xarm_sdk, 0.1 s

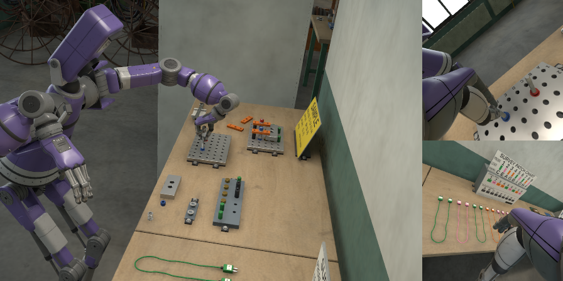R 375 -406 319, 0 0 -100, 92 -38 0, 96, tips 15 -12 123, 21 106 124, 4 106 125, -13 107 122. L 464 395 84, 0 0 -100, 100 3 0, 0, tips 16 -38 124, 17 -56 125, 7 -45 63, -10 -43 56. Base. Camera 939 -1139 954, -24 84 -48, 95 31 7
right.set_servo_cartesian([375.1, -405.9, 318.6, 180.0, -0.2, 67.5])
right.set_gripper_position(850)
right.move_thumb(15.0, -12.1, 123.1)
right.move_index(21.1, 105.7, 124.2)
right.move_middle(4.0, 106.3, 125.3)
right.move_ring(-12.5, 106.7, 121.6)
left.set_servo_cartesian([464.2, 394.8, 83.7, 179.9, -0.1, 91.8])
left.set_gripper_position(0)
left.move_thumb(15.6, -37.6, 123.6)
left.move_index(17.2, -55.5, 125.0)
left.move_middle(6.6, -44.6, 62.9)
left.move_ring(-9.9, -42.8, 55.9)
base.move(0.0, 0.0, 0.0)

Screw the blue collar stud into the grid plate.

right.set_servo_cartesian([374.9, -406.3, 318.4, 180.0, -0.3, 67.5])
right.move_thumb(14.9, -12.0, 123.1)
left.set_servo_cartesian([464.5, 393.4, 84.7, 179.9, -0.1, 92.8])
left.set_gripper_position(1)
left.move_thumb(15.6, -45.6, 121.6)
left.move_index(18.2, -46.5, 122.0)
left.move_middle(6.6, -44.6, 62.8)
left.move_ring(-9.8, -42.8, 55.8)
base.move(0.0, -0.1, 0.0)
